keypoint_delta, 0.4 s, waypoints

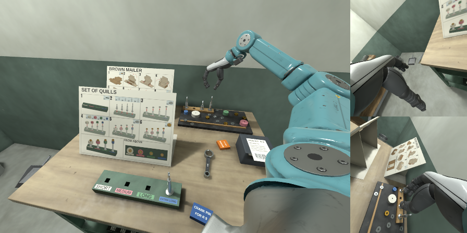R 177 259 603, -2 100 0, -79 -1 61, 24, tips 15 27 124, 24 66 125, 7 66 125. L -466 311 38, 0 100 0, 72 0 -70, 96, tips 15 12 123, 21 -106 124, 4 -106 125. Base. Head -46 36. Camera 1311, 0 59 81, 100 0 0

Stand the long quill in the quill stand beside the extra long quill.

R532530576487500485519500520t500500500i501499500m500499500 L500500500500500500500501500 B501500500 E501500
